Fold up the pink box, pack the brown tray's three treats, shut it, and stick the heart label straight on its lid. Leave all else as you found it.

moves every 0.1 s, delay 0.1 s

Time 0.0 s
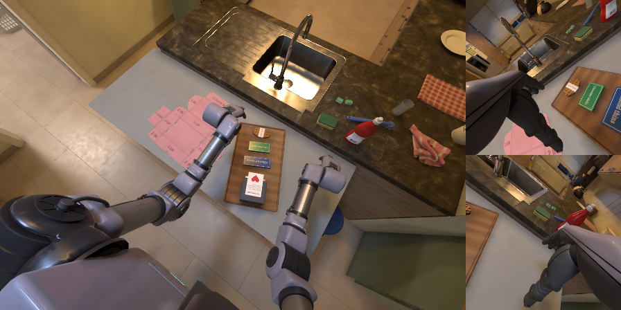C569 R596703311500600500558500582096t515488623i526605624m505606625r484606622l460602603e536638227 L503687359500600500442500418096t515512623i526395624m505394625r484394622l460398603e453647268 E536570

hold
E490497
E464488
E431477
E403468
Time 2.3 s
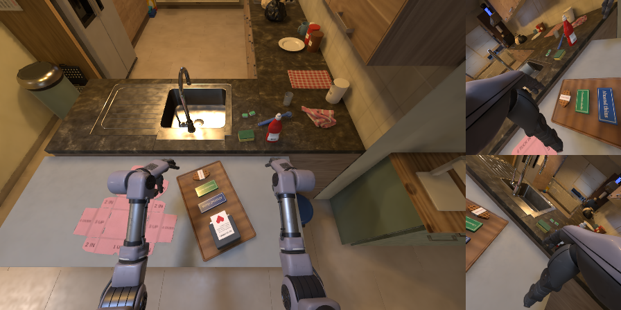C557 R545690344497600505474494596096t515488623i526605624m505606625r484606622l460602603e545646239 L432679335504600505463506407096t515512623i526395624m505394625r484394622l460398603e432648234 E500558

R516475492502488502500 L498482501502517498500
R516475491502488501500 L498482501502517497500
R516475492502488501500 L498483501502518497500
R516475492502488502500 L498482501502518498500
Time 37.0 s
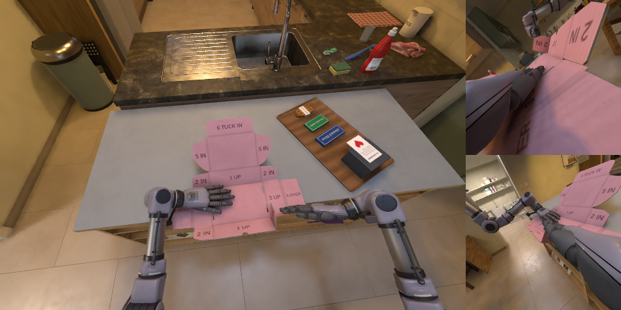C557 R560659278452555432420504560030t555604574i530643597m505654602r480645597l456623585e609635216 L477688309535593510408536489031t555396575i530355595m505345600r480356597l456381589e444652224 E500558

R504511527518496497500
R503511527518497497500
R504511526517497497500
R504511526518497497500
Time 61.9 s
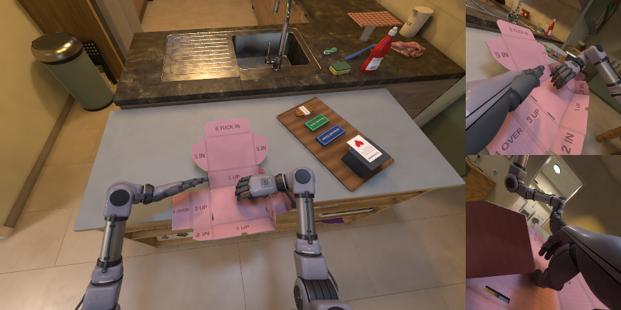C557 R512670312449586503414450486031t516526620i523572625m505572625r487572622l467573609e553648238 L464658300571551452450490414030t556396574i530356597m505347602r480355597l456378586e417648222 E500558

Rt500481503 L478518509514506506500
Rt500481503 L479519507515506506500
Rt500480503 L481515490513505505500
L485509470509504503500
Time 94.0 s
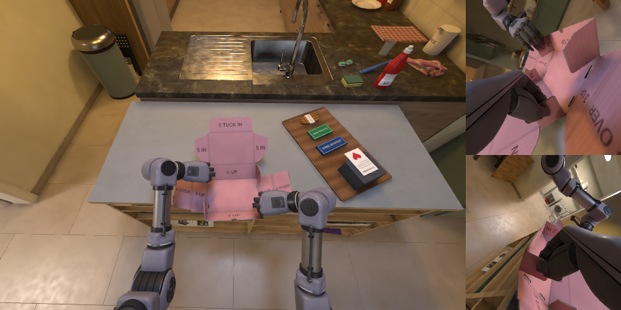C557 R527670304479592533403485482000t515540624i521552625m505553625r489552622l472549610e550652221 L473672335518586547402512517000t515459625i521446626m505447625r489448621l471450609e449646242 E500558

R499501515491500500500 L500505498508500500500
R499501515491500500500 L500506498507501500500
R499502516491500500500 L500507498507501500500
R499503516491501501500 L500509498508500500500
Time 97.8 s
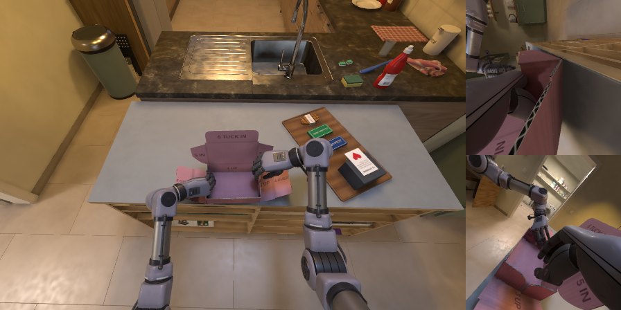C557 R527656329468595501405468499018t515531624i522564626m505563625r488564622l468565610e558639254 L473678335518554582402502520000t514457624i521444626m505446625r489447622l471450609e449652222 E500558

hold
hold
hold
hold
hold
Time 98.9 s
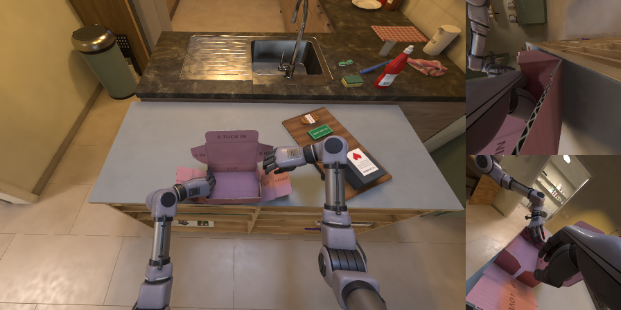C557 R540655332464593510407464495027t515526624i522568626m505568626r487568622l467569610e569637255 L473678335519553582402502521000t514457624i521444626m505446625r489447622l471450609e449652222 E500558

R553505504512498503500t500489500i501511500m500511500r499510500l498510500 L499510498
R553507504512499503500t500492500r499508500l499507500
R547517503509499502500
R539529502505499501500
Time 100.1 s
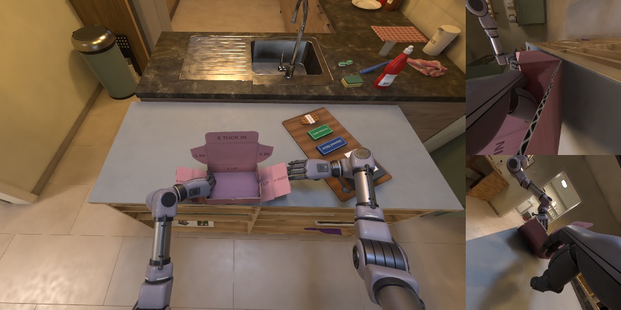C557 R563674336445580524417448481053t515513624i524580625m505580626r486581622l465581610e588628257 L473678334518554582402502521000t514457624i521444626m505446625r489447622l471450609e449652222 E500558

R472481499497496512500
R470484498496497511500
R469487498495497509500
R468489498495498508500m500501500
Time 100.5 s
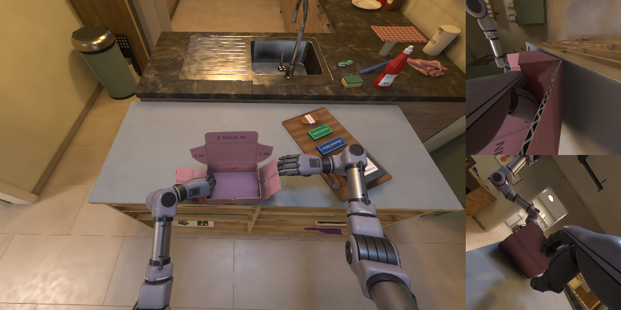C557 R551666336432571517427435480053t515513624i524580625m505580626r486581622l465581610e584628260 L473678334518554582402502521000t514457624i521444626m505446625r489447621l471450609e449652222 E500558

R467493499497499507500
R467498498499499505500 Lt504475488r500503499
R467501498
R470504498500500499500
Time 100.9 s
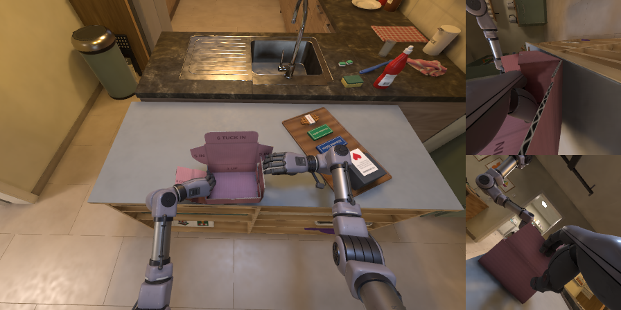C557 R534662335424564512435427481053t515513624i523580625m505581625r486581622l465581610e577631260 L473678334519554582402502521000t514457624i521444626m505446625r489447622l471450609e449652222 E500558

R474506497500501494500
R478508497501503488500i500503500
R484509497501504485500
R489508497500504483500
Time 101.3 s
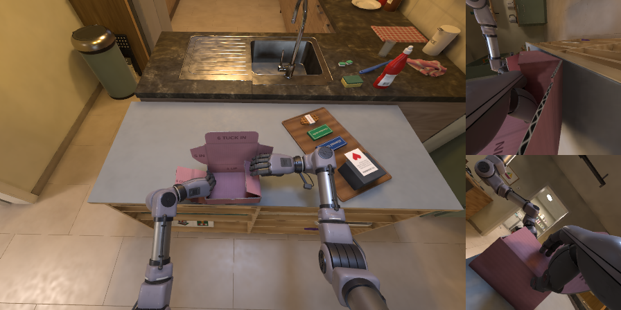C557 R524665335433573515426435482053t515513624i523579625m505581625r486581622l465581610e569636257 L473678334519554582402502521000t513457624i521444626m505446625r489447622l471450609e449652222 E500558

R492508497500504482500i500503500
R493510497501505481500
R494515497501505482500
R496518497500504483500
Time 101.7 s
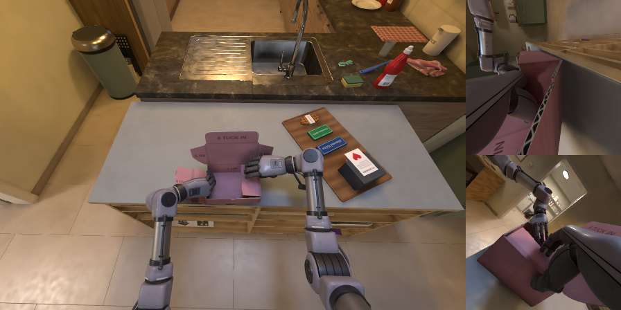C557 R522669334456588519410457487054t515513624i524582625m505581625r486581622l465581610e560640252 L473678334518554582402502521000t513457624i521444626m505446625r489447622l471450609e449652222 E500558

R498512497500502489500i500499501
R499505498
Ri500498500
hold
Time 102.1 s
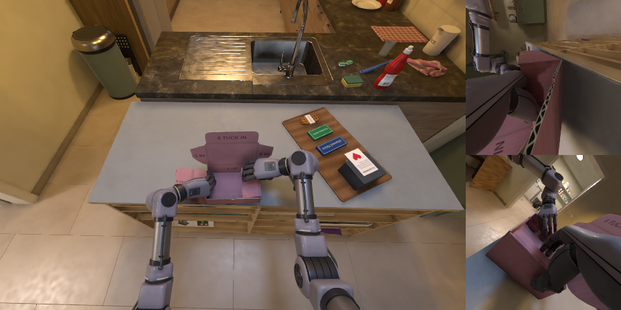C557 R521674334467592520405469490054t515513624i524582626m505581625r486581622l465581610e554641250 L473678334518554582402502521000t513457624i521444626m505446625r489447622l471450609e449652222 E500558

Ri500498500
R501501499t500502500i500499500m500498500r500498500
R502503499500499500500t500505500i500500499m500495500r500495500l501497500
R504505500500497499500m500495500
R504506500499497498500t501500500m500499500r500496500l501497500
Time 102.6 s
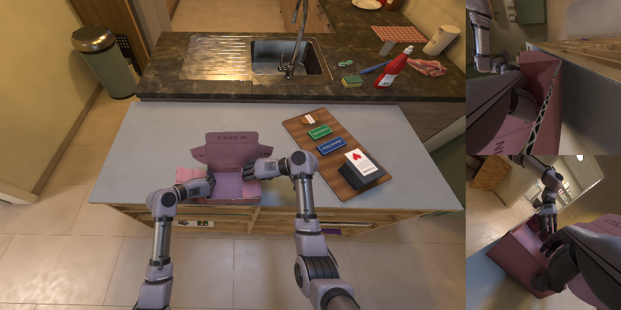C557 R521674334467592520406469490053t515513624i524582626m505580625r486580622l465581610e554641250 L473678334518554582402502521000t513457624i521444626m505446625r489447622l471450609e449652222 E500558

R503506499499499496500t501506499i500496500m500497499l501497500
R503506499500500495500
R502505499500500494500m500497499r500499500
R502504499500500494500t500504500i500495501m500496500r500497500l501497500
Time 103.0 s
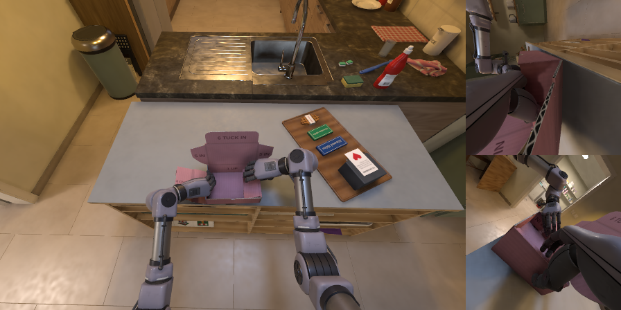C557 R523676334471594519405473487045t516520624i524582625m505579625r487575622l466576610e553640252 L473678334518554582402502521000t513457624i521444626m505445625r489447622l471450609e449652222 E500558

R501504499500500494500i500495500m500496500
R502505499499500493500t500503500i500495500m500496500r500497500l501497500
R503505499499499493500t500503500i500495500m500496500r500498500l501498500
R503505498499499494500t500503500i500495500r500498500l501498500
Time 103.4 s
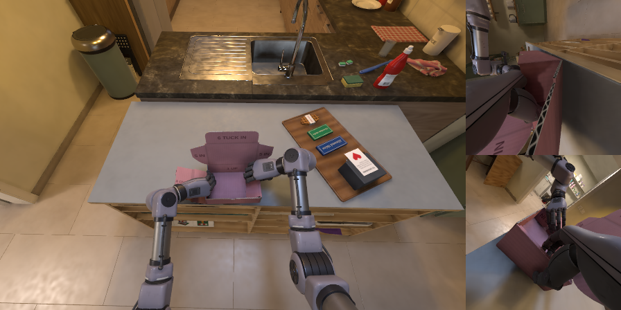C557 R524678334480596518402482487038t516524624i523578625m505575625r487572622l467573610e550640252 L473678334518554582402502520000t513457624i521444626m505445625r489447622l471450609e449652222 E500558

R504506498499500494500t500503500i500495500m500497500r500497500l501497500
R504505498499500495500t500503499i500495499m500496499r500497500
Rt500504499i500495499r500497500l501497500
R501501498500500499500t500504499i500495499m500496499r500498500
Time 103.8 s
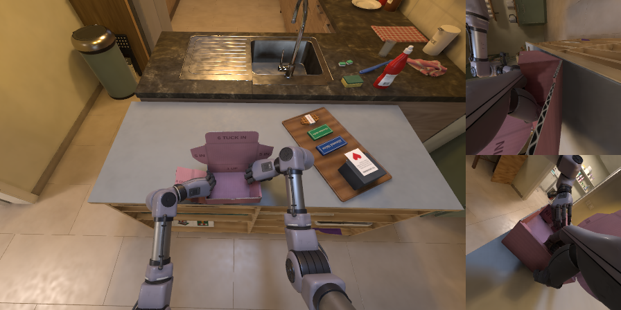C557 R525680334488598517401490486031t516527624i523574625m505572625r487569622l467570610e548639253 L473678334518554582402502521000t513457624i521444626m505445625r489447622l471450609e449652222 E500558

Rt500504500i500495500m500497500
Rt500504499i500495500m500497500r500499500
Rt500505499i500494500m500496500r500498500l500498500 L501501499500500500500
Rt500506498i499493499m500495499r500497500l501497500
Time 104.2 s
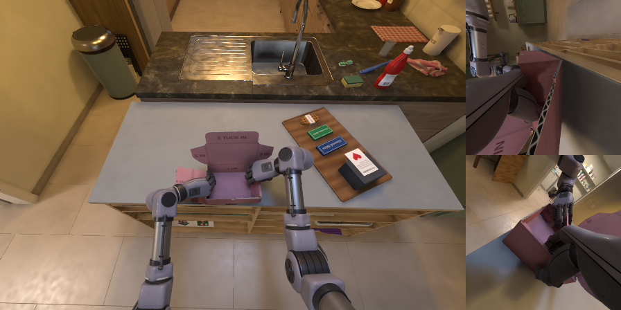C557 R525680334488598517401491487023t516532623i523571625m505569625r487567622l468568610e548639253 L473678334518554582402502520000t513457624i521444626m505445625r489447622l471450609e449652222 E500558

Rt500507498i499493499m500495499 L501501499
Rt501509498i499493499r500498500l500498500
Rt501510497i499493498m500496499
Rt501512497i499492498m500495499r500498500l500499500
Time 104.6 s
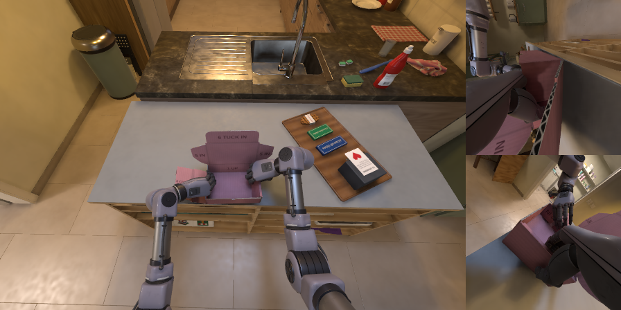C557 R525680334488598517401491486020t516533623i522569625m505567625r488564622l468565610e548639253 L473678334518555582402502520000t514457624i521444626m505445625r489447622l471450609e449652222 E500558

Rt501513496i499491498m500494499l500499500
Rt501514496i499491498 Lt505472486i498518492m500508496r500504498
R500501500500500499500t501516495i499490498m500494498r500497499l500498500 L500504499t506467482i498522490m500509495r500505498
R500502500500500498500t502517494i499489497m500493498r500496499 L499507499501501500500t506466481m500510495
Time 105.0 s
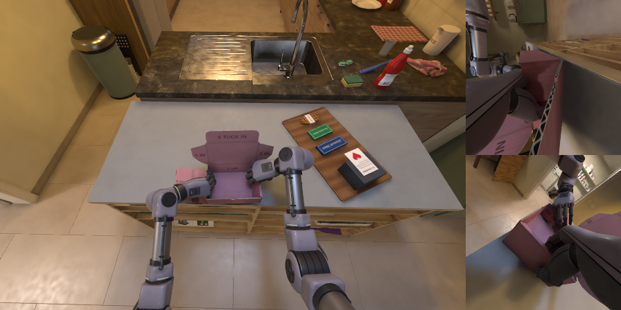C557 R525680334488598517401491486018t516533623i522568625m505566625r488563622l468564610e548639253 L473678334518554582402502520000t514457624i521444626m505445625r489447622l471450609e449652222 E500558

R501503501499500498500t502519493i499488497 L499509499502501500500
R501504501499500498500t502520493i499487497m500492498 L499511499502501500500r500506497
R503505500499500496500t502521492m500492497
R504507499499500494500i499486496m500491497 L498511498502502501500
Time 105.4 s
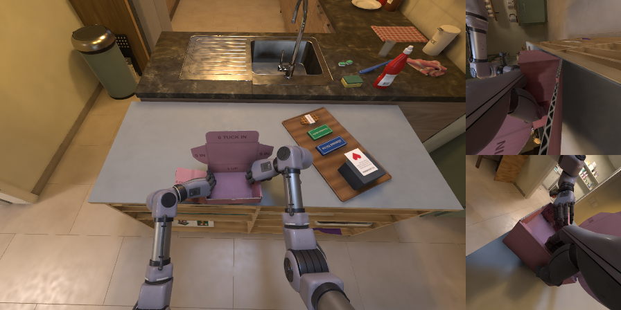C557 R525680334491598516401493486018t516534623i522568625m505566625r488563622l469562610e547638254 L473678334518554582402503520000t513456624i521444626m505445625r489446622l471450609e449652222 E500558

Rt502522491i499485496
R505507499t502523490i499484495m500490497r500496499 Lr500505498
Rt502524490
hold
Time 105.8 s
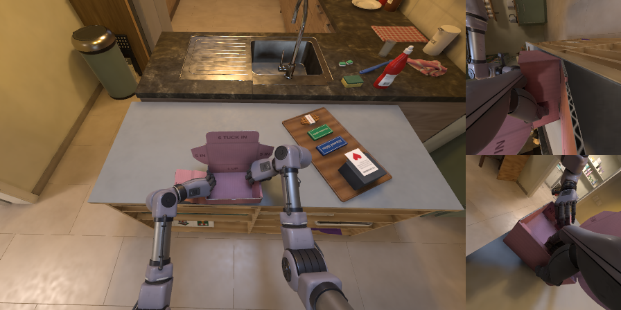C557 R526680334494599516401496486018t516535623i522568625m505566625r488563622l469562610e545638254 L473678334518554582402502520000t513456624i521444626m505445625r489446622l471450609e449652222 E500558

Rt502526489i499482495m500489497
hold
R505508499500500497500t503527487i498481494m500489496r500495499
Rt503528487m500488496
R504508499499501497500t503529486i498480494
hold
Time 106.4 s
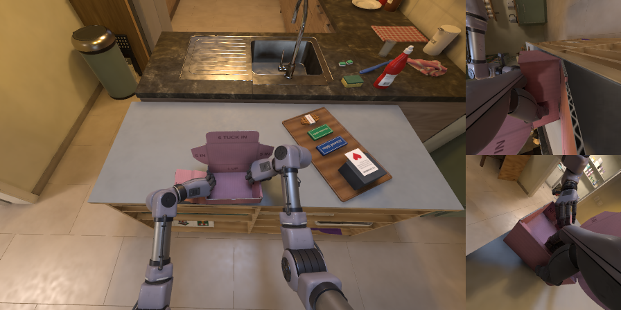C557 R526680334495599516401497485017t516535623i522568625m505566625r488562622l469562610e545638254 L473678334518554582402502520000t513456624i521444626m505445625r489446622l471450609e449652222 E500558

hold
R505508499500500500500
R506508499500500503500
R506508499499500504500
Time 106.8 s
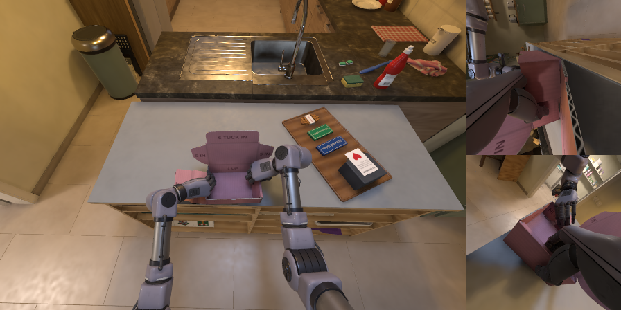C557 R526680334494599516401496485017t516535623i522568625m505566625r488562622l469562610e546638254 L473678334518554582402502521000t513456624i521444626m505445625r489446622l471450609e449652222 E500558

R505508499499500505500
R505507499499499506500
R505507499499499506500
R504507499499500506500
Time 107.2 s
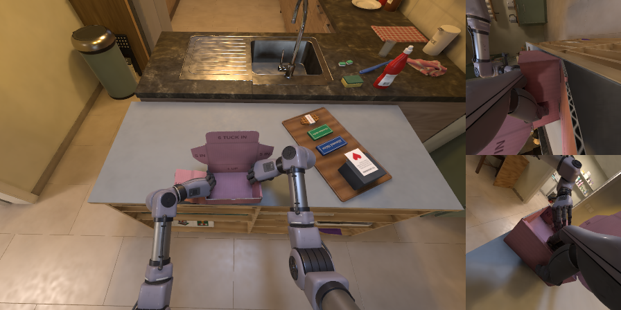C557 R526680334483597515403485483016t516537622i522569626m505567626r488564622l469562610e550638254 L473678334519554582402502521000t513456624i521444626m505445625r489446622l471450609e449652222 E500558

R504507498499500506500t503526487i498479493m500487495r501493497
R504506498499499506500
R503506499499499507500
R502505499499500507500t503524489r500494498
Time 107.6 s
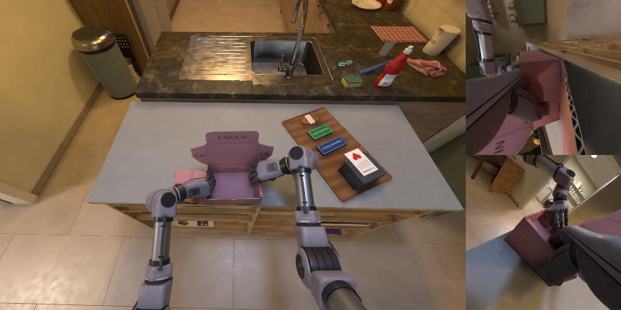C557 R527680334473595514405476482011t516539621i522567625m505565625r488562621l469562610e555638255 L473678334519554582402502521000t513456624i521444626m505445625r489446622l471450609e449652222 E500558

R501504498499500507500
hold
R499503499500500502500m500492498l500498499
Rl500496499
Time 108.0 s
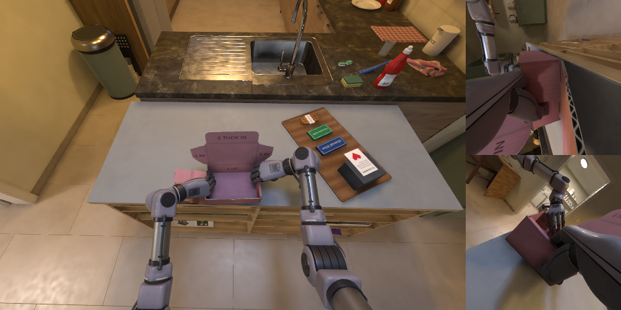C557 R527681334466593514407469481004t515543620i522562624m505561624r488560621l469562610e558638256 L473678334519554582402502521000t513456624i521444626m505445625r489446622l471450609e448652222 E500558

Rr500496499l500497499
Rt504521490l500498500
R497503498500501495500
R496503498500502489500
R496503498500502487500r500496499l500497499
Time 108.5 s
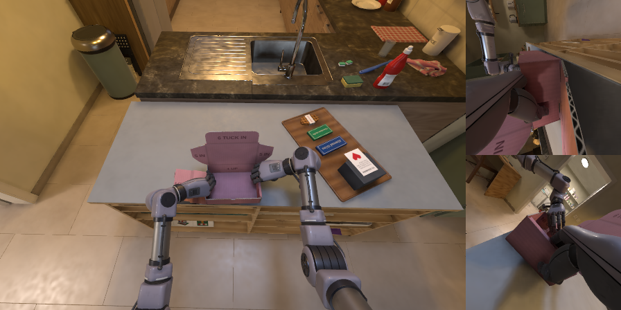C557 R527681334469594514406472481003t515543620i522562624m505560624r488560621l469561610e557638255 L473678334519554582402502521000t513456624i521444626m505445625r489446622l471450609e448652222 E500558

R496504498500503486500
R496504499500503485500
R496504499500502486500t505521490i499486496r500496499l499500500
R497504499499501493500
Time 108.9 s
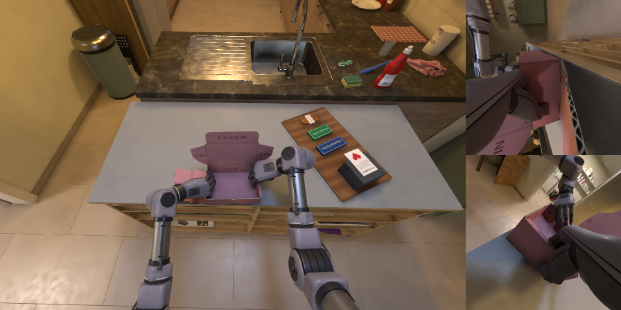C557 R527681334489598516402492485003t515542620i522561624m505560624r488559621l469559609e548638254 L473678334519554582402502521000t513456624i521444626m505445625r489446622l471450609e448652222 E500558

R499504498499501501500
R501505498500500506500
R501505499500499507500t505525488i499486495m500492497
R500504499499499506500
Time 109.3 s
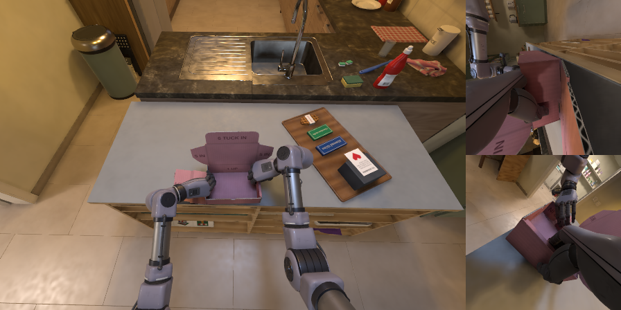C557 R527680334493599516401495485004t516541621i522560624m505559624r488558621l469559609e547638254 L473678334519554582402502521000t513456624i521444626m505445625r489446622l471450609e449652222 E500558

R500504499499499506500
R500504499500500507500
R500504498500500507500
R500504498499499507500
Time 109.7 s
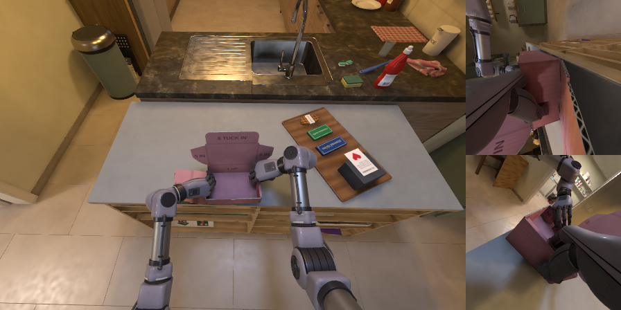C557 R527680334483597515402486483003t516542621i522561624m505560625r488559621l469559609e552638255 L473678334519554582402502521000t513456624i521444626m505445625r489446622l471450609e448652222 E500558

R500504499499499507500
R499504499500499507500
R499504498500499507500t505523489m500490496r500495498
R499504498499500507500
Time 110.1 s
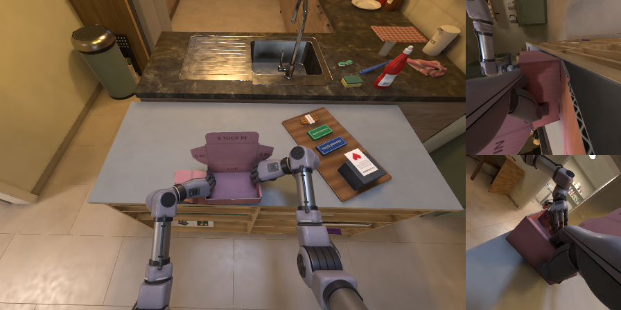C557 R527681334473595514405476482003t516543621i522561625m505560625r488559621l469560609e556638255 L473678334519554582402502521000t513456624i521444626m505445625r489446622l471450609e448652222 E500558

R499504498499500507500
R499503498500500505500
hold
hold
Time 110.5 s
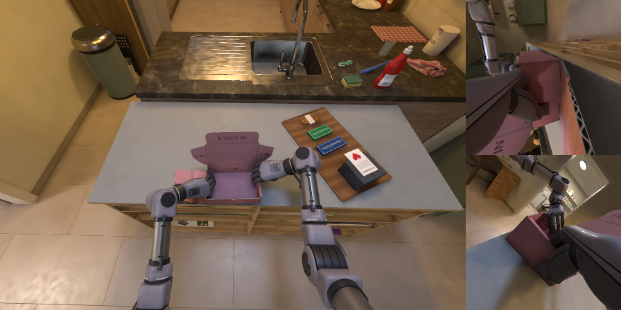C557 R527681334465593514407468481003t516542621i522561625m505560625r488559621l469561609e559637256 L473678334519554582402502521000t513456624i521444626m505445625r489446622l471450609e449652222 E500558

R498503497507501499500t504520491i499486495m500491496r500496499
R497503496513502496500t504515494i499489496m500493496
R497503495516503495500t503512496i499491497m500493497
R497504496517503495500t503509497i500493498m500494497
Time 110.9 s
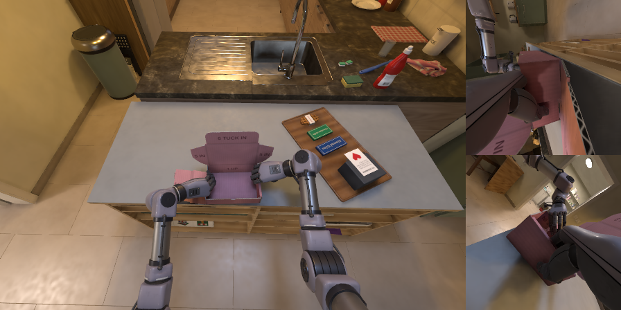C557 R527681334469592523406474479003t516542621i522561625m505560625r488559622l469561609e557640251 L473678334519554582402502521000t513456624i521444626m505445625r489446622l471450609e449652222 E500558

R497504496517503494500t502508497i500494498m500495497
R497504496517503494500t502507498i500495499r500497499
R498504496516503495500t501506498m500496498l500501500
R498504496516502497500i500496499l500501500
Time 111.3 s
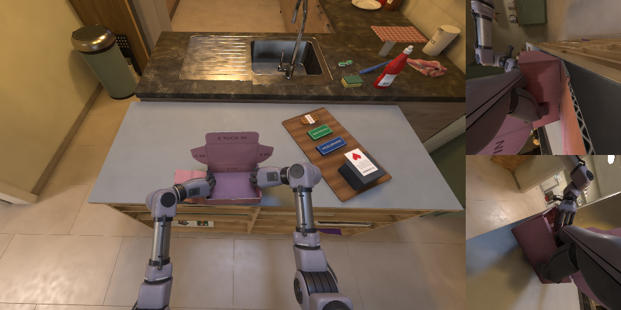C557 R527681334479586546403488478004t517541622i522561625m505559625r488559622l469560609e552646240 L473678334519554582402502521000t513456624i521444626m505445625r489446622l471450609e449652222 E500558

R499504496515501499500
R500505497514501500500
R500506497511500500500
R500506497508500500500
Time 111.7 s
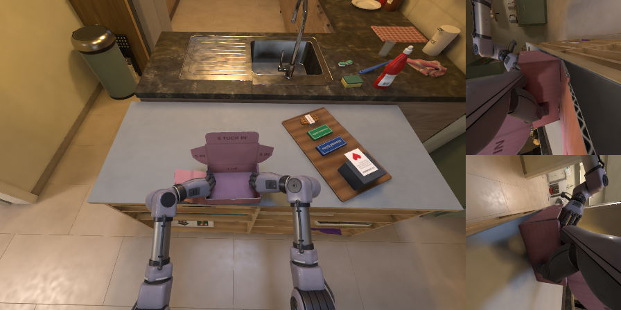C557 R527681334482574565402495479005t517540622i522561625m505559625r488558622l469561609e550650231 L473678334519554582402502521000t513456624i521444626m505445625r489446622l471450609e449652222 E500558

R500509497506500500500t499506498
R500512497505500500500
R500514497505499500500t498507498i500495499m500496499
R500515496
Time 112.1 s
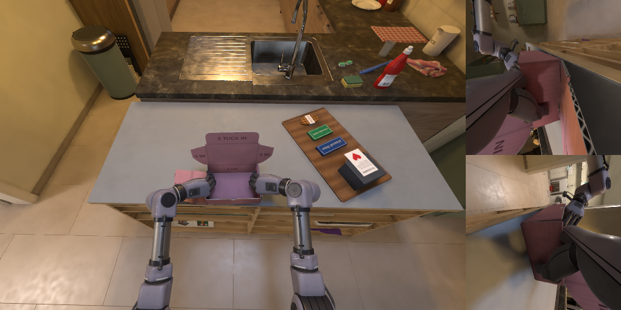C557 R527681334482571569402496479005t518540622i522561625m505559625r488558622l469561609e550651229 L473678334519554582402502521000t513456624i521444626m505445625r489446622l471450609e449652222 E500558

R500515496
R500515496505499499500
R500512497502501498500
R499508497499502496500
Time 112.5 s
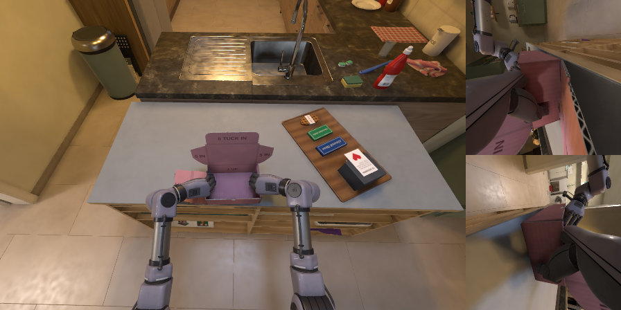C557 R527681334483571568402496480005t517540622i522560625m505559625r488558622l469561609e550651229 L473679334519554582402502521000t513456624i521444626m505445625r489446622l471450609e449652221 E500558

R499504498498503495500
R499501499497503496500
R499501499498502497500
Rt501509497i500494498r500499500
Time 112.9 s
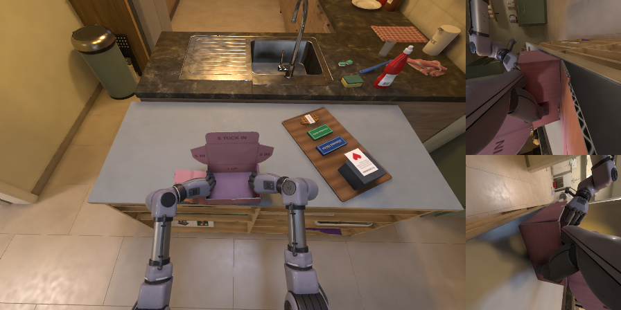C557 R527681334489576565401500483005t515540622i522561625m505559625r488558621l469561609e546650230 L473678334519554582402502521000t513456624i521444626m505445625r489446622l471450609e449652222 E500558

hold
hold
Lt503482493i499512496m500505498r500503499
Lt499500500i500501500m500501500r500501500
Lt500501500i500499500m500499500r500499500l500499500
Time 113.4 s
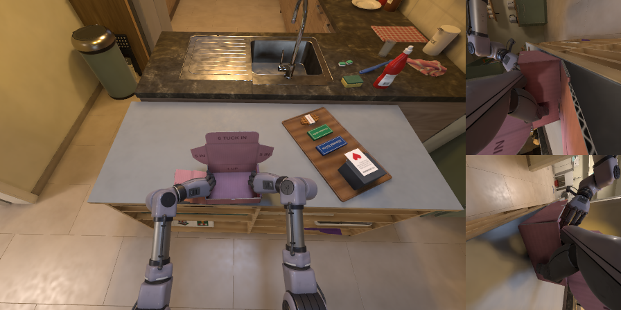C557 R527681334491576564401502484005t516540622i522560625m505559625r488558622l469561609e545650230 L473678334519554582402502521000t513456624i521443627m505445625r489446622l471450609e449652222 E500558

L499510499
Lt500500499i500499499m500499499r500499500l500498500
Lm500499500r500498500l500498500
Lt500505500i500496500m500495500r500495500l499495500
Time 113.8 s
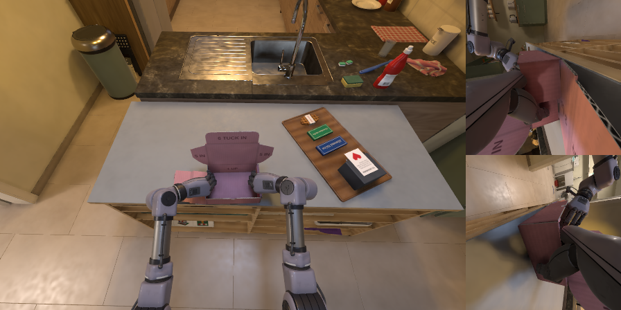C557 R527681334491576564401502484005t516540622i522560625m505559625r488558622l469561609e545650230 L473679335519555581402503521002t513459624i521441626m505443625r489445622l471449609e449652222 E500558

L499509497t501511500i501493499m500492500r499493500l498489500
Lt502512500i501495499r499493500l498492500
Lt502507500i500498499m500497500r500496500l499494500
Lt501502501m500501500l499495500
